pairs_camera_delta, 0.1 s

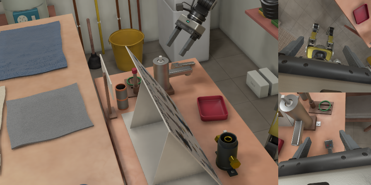R 140 -170 1484, -54 82 18, -49 -49 72, 80. L 482 -194 1035, 8 80 59, -72 -36 59, 110. Base. Camera 855, -8 -80 -59

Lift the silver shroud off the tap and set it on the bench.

R: position x=-11 y=-19 z=-33 rotation rx=+4.3 ry=+2.9 rz=-7.0 | L: position x=+0 y=+0 z=+0 | base forward=+0 left=+0 turn_left=+0.0
